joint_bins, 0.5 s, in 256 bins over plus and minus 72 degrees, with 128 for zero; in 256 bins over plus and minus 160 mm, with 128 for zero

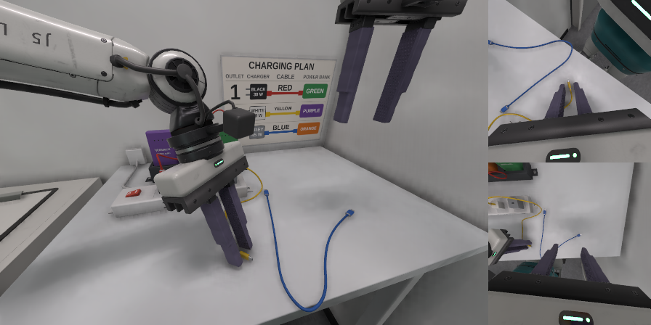R joints 151 25 -119 64 -41 115 36, 420 -210 217, 0 0 -100, 0 -100 0, 58. L joints 143 18 -122 101 -22 67 112, 340 -6 16, -19 -28 -94, -83 56 0, 22. Torso joints 112. Base. Head -3 26. Camera 162 -5 262, 90 -5 -44, -5 -100 0

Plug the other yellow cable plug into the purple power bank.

128 128 128 128 128 128 128 116 127 128 128 128 128 128 128 0 128 128 128 128 128 128
